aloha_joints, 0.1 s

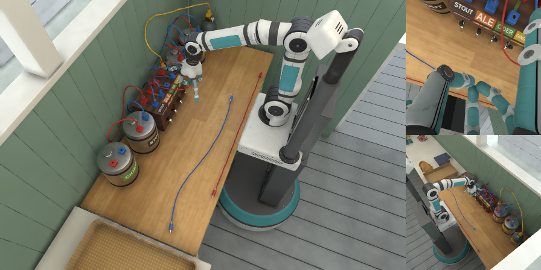R joints -4 -6 121 1 56 124, 484 30 341, 15 2 -99, -50 -86 -9, 6, tips 0 -10 140, 108 -34 134, 8 10 141, -7 9 141, -109 -35 133. Torso joints 667. Base. Camera 70 860 1395, 20 -48 -86, -93 -38 0
[-0.064, -0.096, 2.113, 0.009, 0.971, 2.158, 0.04, 0.000, -0.010, 0.140, 0.108, -0.034, 0.134, 0.008, 0.010, 0.141, -0.007, 0.009, 0.141, -0.109, -0.035, 0.133, 0.667, 0.000, 0.000, 0.000]

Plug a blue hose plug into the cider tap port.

[0.091, -0.185, 2.240, -0.001, 0.939, 2.293, 0.19, 0.000, -0.022, 0.147, 0.112, -0.036, 0.130, 0.013, 0.019, 0.147, -0.014, 0.019, 0.147, -0.113, -0.037, 0.129, 0.667, 0.000, 0.000, 0.000]
